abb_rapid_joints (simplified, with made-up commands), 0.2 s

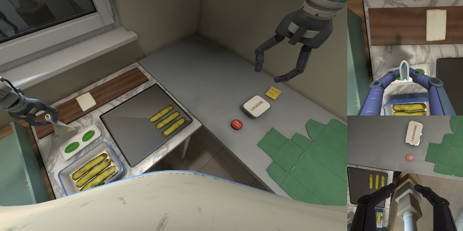R joints 139 30 -126 104 -72 38 -69, 379 -269 390, 0 0 -100, -69 -73 0, 41, tips 0 -29 146, 0 28 147. L joints 100 72 -122 97 -63 -7 -116, 352 520 150, 12 9 -99, 63 -77 0, 4, tips 0 11 145, 0 -10 145. Torso joints 591. Base. Head 0 60. Camera 83 2 664, 50 0 -87, 0 -100 0
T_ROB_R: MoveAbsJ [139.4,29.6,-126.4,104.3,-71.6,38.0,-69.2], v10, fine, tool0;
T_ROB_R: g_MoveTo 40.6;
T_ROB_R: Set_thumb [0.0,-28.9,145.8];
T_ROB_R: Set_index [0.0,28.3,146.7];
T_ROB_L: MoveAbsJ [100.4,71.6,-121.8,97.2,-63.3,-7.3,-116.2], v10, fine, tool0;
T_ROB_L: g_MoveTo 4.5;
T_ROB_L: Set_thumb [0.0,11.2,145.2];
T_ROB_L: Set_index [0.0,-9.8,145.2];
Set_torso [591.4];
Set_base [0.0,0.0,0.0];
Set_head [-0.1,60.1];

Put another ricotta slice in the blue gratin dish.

T_ROB_R: MoveAbsJ [139.4,29.6,-126.4,104.3,-71.5,37.9,-69.2], v10, fine, tool0;
T_ROB_R: g_MoveTo 40.9;
T_ROB_R: Set_thumb [0.0,-29.0,145.8];
T_ROB_R: Set_index [0.0,28.7,146.6];
T_ROB_L: MoveAbsJ [99.6,77.3,-121.4,109.7,-66.0,-11.3,-109.2], v300, fine, tool0;
T_ROB_L: g_MoveTo 0.0;
T_ROB_L: Set_thumb [0.0,5.0,142.6];
T_ROB_L: Set_index [0.0,-0.5,141.6];
Set_head [-0.1,60.0];
